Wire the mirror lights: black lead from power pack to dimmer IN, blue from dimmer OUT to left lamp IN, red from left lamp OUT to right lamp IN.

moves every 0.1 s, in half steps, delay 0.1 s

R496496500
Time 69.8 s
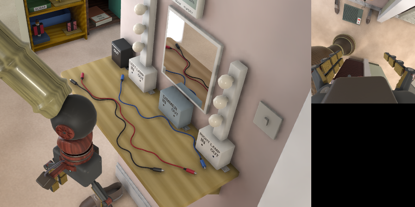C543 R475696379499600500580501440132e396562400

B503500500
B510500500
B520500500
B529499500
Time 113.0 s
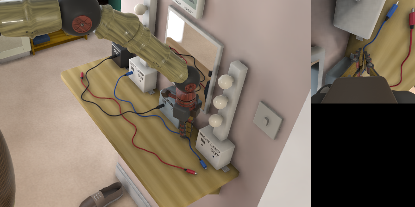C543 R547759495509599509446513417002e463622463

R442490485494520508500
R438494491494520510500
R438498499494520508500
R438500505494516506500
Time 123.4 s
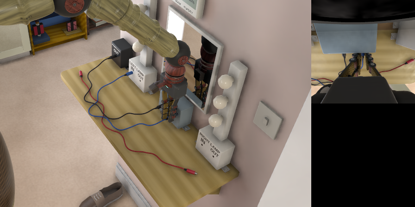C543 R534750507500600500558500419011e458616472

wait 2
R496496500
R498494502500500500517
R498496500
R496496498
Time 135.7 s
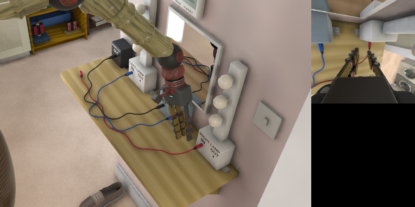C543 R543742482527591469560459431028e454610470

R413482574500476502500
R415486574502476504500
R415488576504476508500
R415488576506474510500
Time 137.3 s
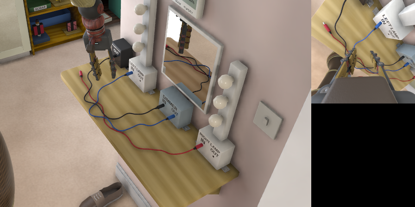C543 R471737548516599498598484490045e418590493

R416506580502476514500
R418508578500476514500
R421512574500474514500
R431518565500474514500
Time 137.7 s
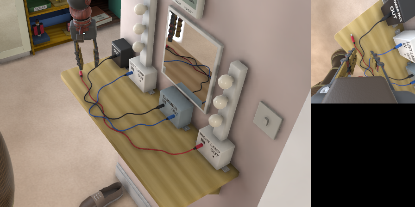C543 R453739565507600500599493508045e412592502

R453522541500480510500
R476522520502488508500
R492512506502494506500
hold
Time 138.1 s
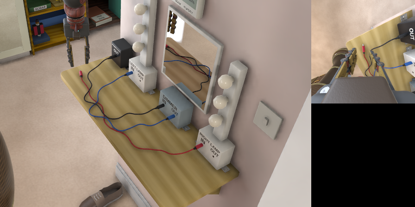C543 R444743574501600500598499520045e409598509

hold
hold
hold
hold
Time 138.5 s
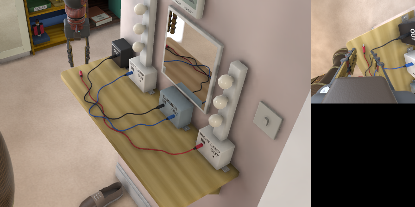C543 R444744574500600500598500521045e410599509

R504498498
R506498496
hold
hold
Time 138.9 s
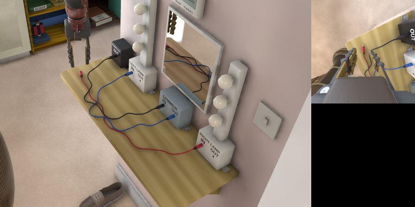C543 R445744574500600500598500521045e410599509

hold
R500504496500498500475
R500514494
R502528490500496500500
R504536490502494498500
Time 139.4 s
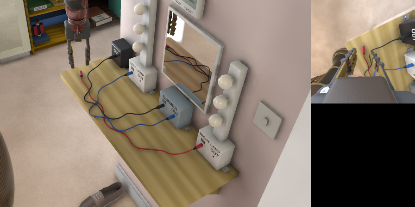C543 R445745574500600500598500522045e411600510

R504538490502494498500
R502534490500494500500
R502530492
R502526492
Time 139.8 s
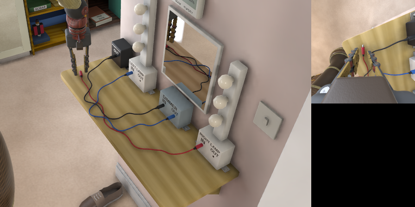C543 R445755572500600500596500526025e412605512

R502518492
R500510492
hold
R500500496502500500480
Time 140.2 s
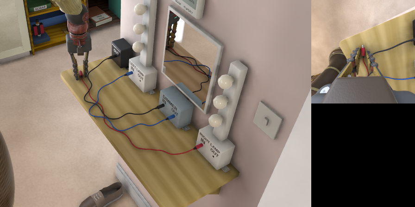C543 R445759571500600500596500527020e413608513

hold
hold
hold
hold
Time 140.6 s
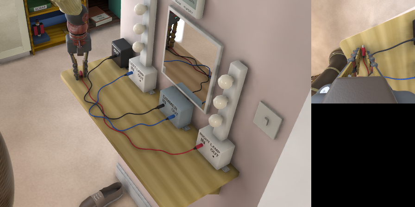C543 R445759571500600500596500526016e414608513

hold
hold
hold
R502494498
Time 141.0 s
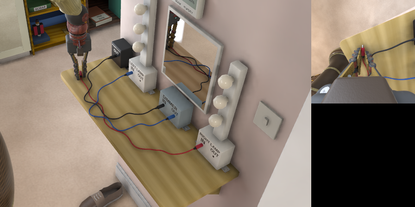C543 R445759571500600500596500527011e414608513

R502488496
R502476496500504502500
R502462494498514506500
R508450490496524510500
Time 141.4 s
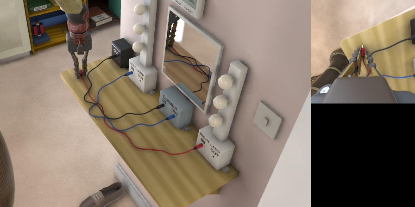C543 R446757571499600500597501524011e413607512

R518442482498532514500
R533444469498536518500
R549454457500536518500
R559468453500536518500
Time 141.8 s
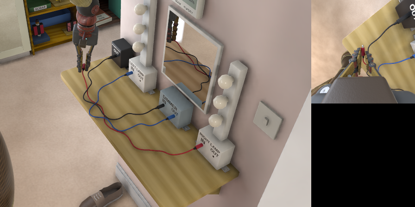C543 R451746566488599500599512500011e417601506

R563482449500536516500
R565492449502536516500
R565498451504536516500
R567504455504536514500
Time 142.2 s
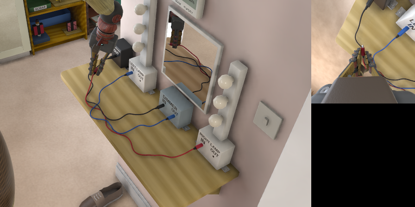C543 R464743556477597507594524474011e428600498

R569508457506536514500
R573512465508536514500
R573516471508536514500
R572518481506536510500
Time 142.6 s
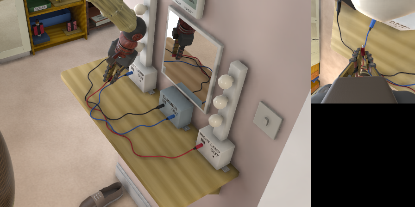C543 R478745549470594517582534454011e440605490

R566518493504536506500
R556514503504536502500
R542508511502536498500
R528502513500532498500
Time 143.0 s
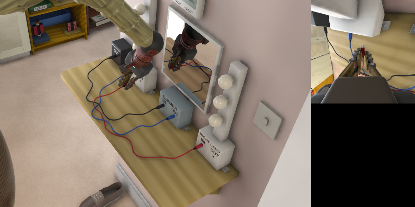C543 R493749547470591528565541436011e449613485

R516498510500524498500
R506498504500514498500
R500496502
R498496500
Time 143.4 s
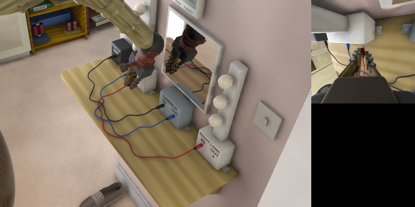C543 R498750549477591533552540425011e450613484

hold
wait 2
R496496500
R492496500
hold
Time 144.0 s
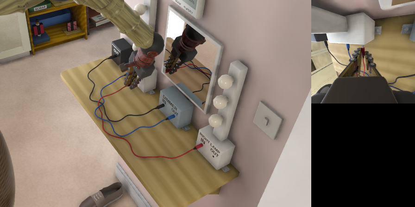C543 R498750549477591533552540425011e450613484

hold
hold
R506496506
R512496510
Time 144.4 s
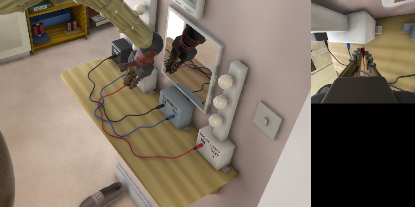C543 R497750549477591533552540425011e450613484

R512496510
R508496508502500500500
R510492508502502500500
R512492508502502498500
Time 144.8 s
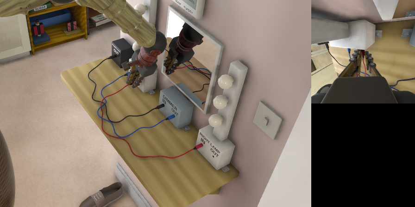C543 R500750552477591533552541425011e451615485

R516492510502502496500
R518492512
R520490512502502494500
R520490512
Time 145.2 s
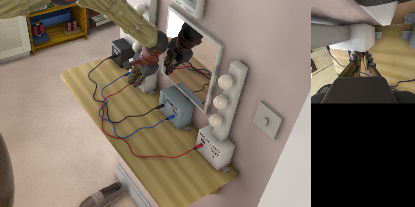C543 R501750552477591534551541425011e452617486

R520490510
R520488510504504494500
hold
hold
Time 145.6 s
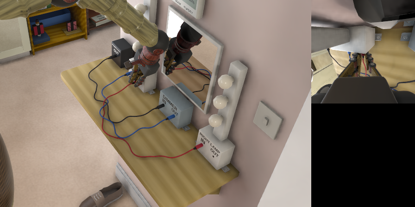C543 R502750553477591533552540425011e452618486

R508492504502502498500
R498494500500500500500
R494496498
R492496498
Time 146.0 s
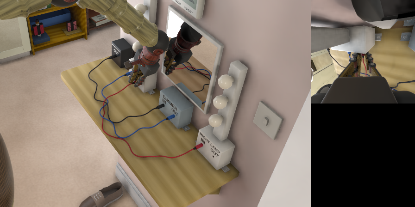C543 R502750553477591533552540425011e452618486

hold
R494496498
hold
hold
